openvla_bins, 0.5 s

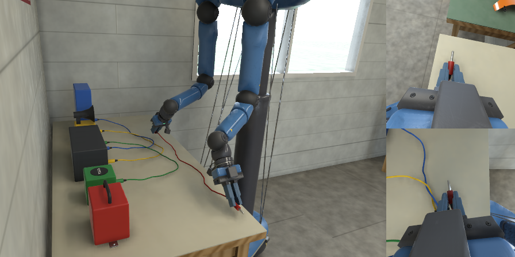R -210 9 1622, -44 52 73, 80 -15 59, 14. L 143 252 1004, 24 92 -30, -91 11 -40, 14. Base. Camera 1405, 5 -94 -33

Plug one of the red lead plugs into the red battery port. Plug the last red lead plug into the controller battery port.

116 54 75 123 70 116 0 85 67 88 126 197 141 1 128 128 128
